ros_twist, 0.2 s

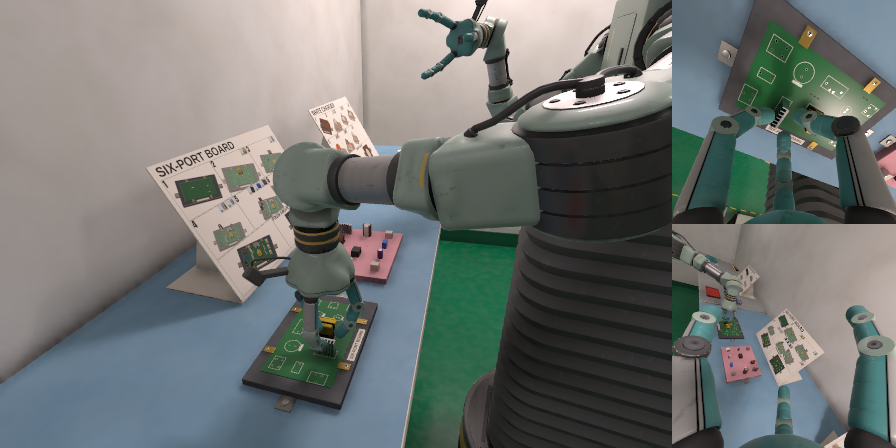R 445 -147 440, 43 90 -7, 90 -43 -6, 142, tips 0 -82 147, 71 41 147, -71 41 147. L 458 481 52, 0 0 -100, 93 -38 0, 25, tips 0 21 146, 18 -10 146, -17 -10 147. Base. Camera 242 839 420, 42 -80 -42, -90 -44 -6

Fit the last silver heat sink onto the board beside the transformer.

right_twist: {linear: {x: 0.000, y: 0.000, z: 0.000}, angular: {x: 0.00, y: 0.00, z: 0.00}}
right_gripper: {position: 0.142}
right_thumb: {thumb_x: 0.000, thumb_y: 0.000, thumb_z: 0.000}
right_index: {index_x: 0.000, index_y: 0.000, index_z: 0.000}
right_middle: {middle_x: 0.000, middle_y: 0.000, middle_z: 0.000}
left_twist: {linear: {x: 0.021, y: -0.062, z: 0.069}, angular: {x: 0.00, y: 0.00, z: 0.00}}
left_gripper: {position: 0.026}
left_thumb: {thumb_x: 0.000, thumb_y: 0.000, thumb_z: 0.000}
left_index: {index_x: 0.000, index_y: 0.000, index_z: 0.000}
left_middle: {middle_x: 0.000, middle_y: 0.000, middle_z: 0.000}
cmd_vel: {linear: {x: 0.000, y: 0.000}, angular: {z: 0.00}}
